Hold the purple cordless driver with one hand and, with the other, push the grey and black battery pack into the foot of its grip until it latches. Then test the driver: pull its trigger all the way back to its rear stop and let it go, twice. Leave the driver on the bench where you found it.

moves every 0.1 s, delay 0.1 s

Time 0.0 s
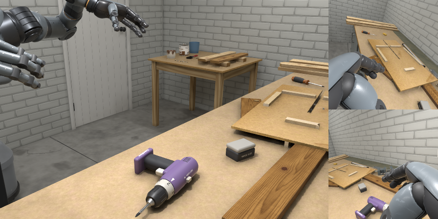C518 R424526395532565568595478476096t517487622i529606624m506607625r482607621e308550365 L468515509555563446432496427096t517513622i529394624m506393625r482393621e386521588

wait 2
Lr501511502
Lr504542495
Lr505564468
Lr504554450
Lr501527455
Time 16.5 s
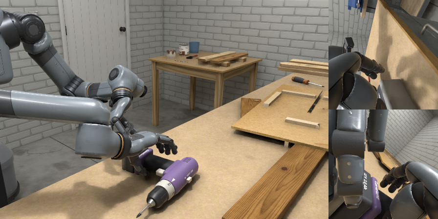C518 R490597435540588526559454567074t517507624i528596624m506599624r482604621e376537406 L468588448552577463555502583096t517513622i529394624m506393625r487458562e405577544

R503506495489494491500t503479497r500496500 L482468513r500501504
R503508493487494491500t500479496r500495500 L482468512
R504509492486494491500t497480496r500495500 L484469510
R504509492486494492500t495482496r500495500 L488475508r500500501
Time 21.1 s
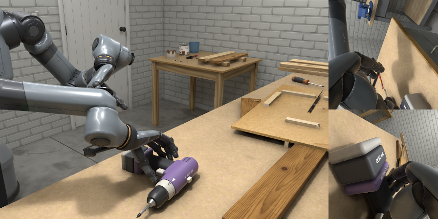C518 R495598431556582495534483592070t516499623i527587625m506584625r484584621e378534410 L457568455552577464555502583096t517513622i529394623m506393625r487459567e405573551

hold
Rt501509500i499493500m500493500r500497500
Rt503523500i499490500m500492500
Rt504526500i499490500m500492500
Rt504525499i499490500m500492500
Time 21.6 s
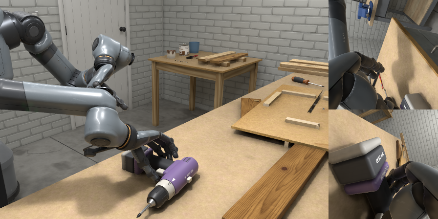C518 R495598431556582495534483592056t518509624i527582625m506580625r484582621e378534410 L457568455552577464555502583096t517513622i529394623m506393625r487459567e405573552

Rt504524499i499490500m500492501
Rt504524498
Rt504524497m500491499
Rt504524497
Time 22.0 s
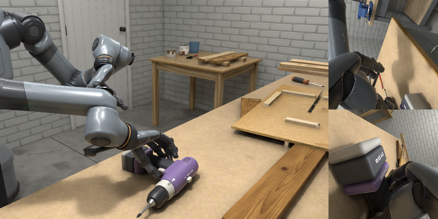C518 R495598431556582494534483592048t519515626i527582625m506579627r484582621e378534410 L457568455552577464555502583096t517513622i529394623m506393625r487459567e405573552

hold
R500500500
hold
hold
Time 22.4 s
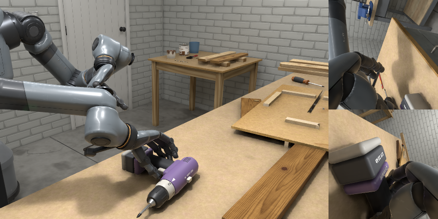C518 R495598431556582494534483593048t519515626i527582625m506579627r484582621e378534410 L457568455552577464555502583096t517513622i529394623m506393625r487459567e405573551

Rt501506499i500499500m500499500r500503500
Rt498481498i501511500m500511501r499510500
Rt497473496i501513499m500513501
Ri501513499m500513501
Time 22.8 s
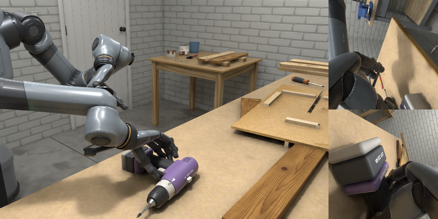C518 R495598431556582494534483592063t519506625i527588626m506584627r484587622e378534410 L457568455552577464555502583096t517513622i529394623m506393625r487459567e405573551

Rt497484496i501509499m500507499
R500500500t499496499i500502500m500501498
Rt500505501i500498500m500500498
Rt501509502i500496500m500499498
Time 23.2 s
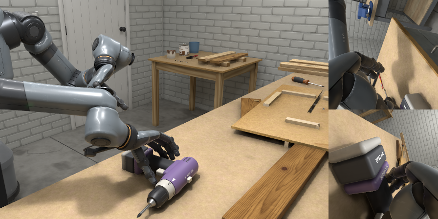C518 R495598431556582494534483592089t516489622i528596625m506592626r483592621e378534410 L457568455552577464555502583096t517513622i529394623m506393625r487459567e405573551

Rt501509502m500499499
Rm500499499
hold
hold
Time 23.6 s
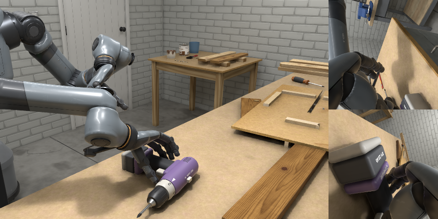C518 R495598431556582495534483592079t517497624i528594625m506591625r483592621e378534410 L457568455552577464555502583096t517513622i529394623m506393625r487459567e405573552

R497491500t500496500i501506500m500509500r499509500e495495481
R493482499t500496500e490489464
R485475496e486481454
R480470494e485474455
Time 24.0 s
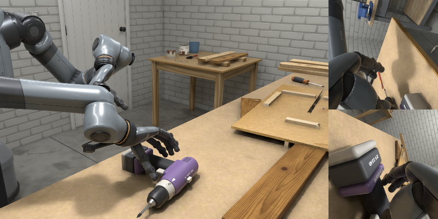C518 R493593431556582494534483592089t516493624i528600625m506599625r483599622e375530398 L457569455552577464555502583096t517513622i529394623m506393625r487459567e405573552

R478467491
R477467489
R477469486
R478472484
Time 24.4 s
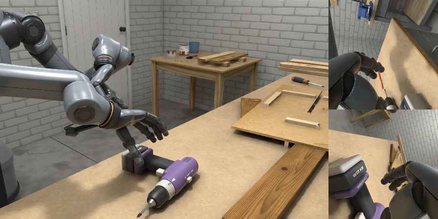C518 R483580426556582494535483592090t517493624i528600625m506600625r483600621e367517381 L457568455552577463555502583096t517513622i529394623m506393625r487459567e405573551

R482477485e483479480
R487483489
R494491495
hold
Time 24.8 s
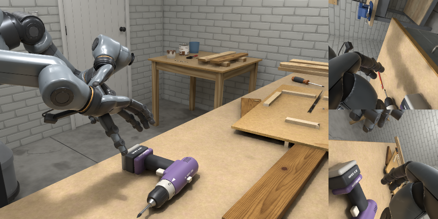C518 R476571421556582494534483592090t517493624i528600625m506600625r483600621e361510375 L457568455552577464555502583096t517513622i529394623m506393625r487459567e405573551

hold
hold
hold
hold
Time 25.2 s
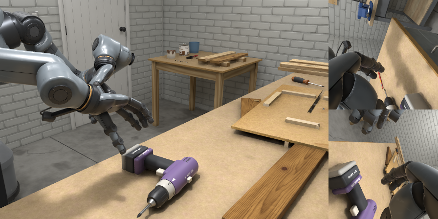C518 R476571421556583495534483592090t517493624i528600625m506600625r483600621e362511375 L457568455552577464555502583096t517513622i529394623m506393625r487459567e405573551

hold
hold
hold
hold
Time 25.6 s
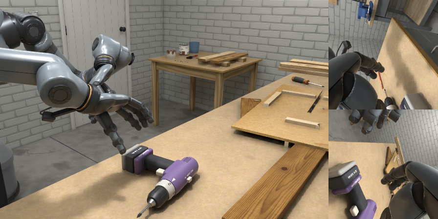C518 R476571421556583495534483592090t517493624i528600625m506600625r483600621e362511375 L457568455552577464555502583096t517513622i529394623m506393625r487459567e405573551

hold
hold
hold
hold
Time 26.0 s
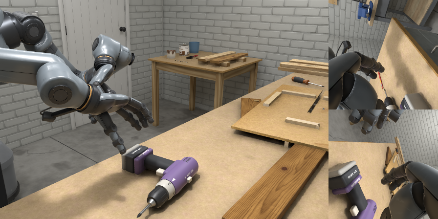C518 R476571421556583495534483592090t517493624i528600625m506600625r483600621e362511375 L457568455552577464555502583096t517513622i529394623m506393625r487459567e405573551

done
